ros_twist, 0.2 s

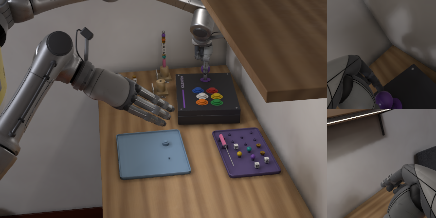R 534 -351 1123, 60 45 -66, 61 -79 2, 104, tips 9 -10 133, 25 112 135, 7 113 135, -11 113 131. L 783 396 868, 0 -1 -100, -12 -99 1, 22, tips 14 -24 134, 16 -79 136, 7 -46 76, -11 -43 68. Base. Camera 487 -1433 1680, 7 88 -47, 100 -9 -2

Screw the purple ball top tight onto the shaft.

right_twist: {linear: {x: 0.000, y: 0.000, z: 0.000}, angular: {x: 0.00, y: 0.00, z: 0.00}}
right_gripper: {position: 0.104}
right_thumb: {thumb_x: 0.000, thumb_y: 0.000, thumb_z: 0.000}
right_index: {index_x: 0.000, index_y: 0.000, index_z: 0.000}
right_middle: {middle_x: 0.000, middle_y: 0.000, middle_z: 0.000}
right_ring: {ring_x: 0.000, ring_y: 0.000, ring_z: 0.000}
left_twist: {linear: {x: 0.000, y: -0.002, z: -0.001}, angular: {x: 0.01, y: 0.00, z: 1.08}}
left_gripper: {position: 0.015}
left_thumb: {thumb_x: 0.002, thumb_y: -0.009, thumb_z: 0.000}
left_index: {index_x: 0.001, index_y: 0.018, index_z: 0.000}
left_middle: {middle_x: 0.000, middle_y: 0.000, middle_z: 0.000}
left_ring: {ring_x: 0.000, ring_y: 0.000, ring_z: 0.000}
cmd_vel: {linear: {x: 0.000, y: 0.000}, angular: {z: 0.00}}
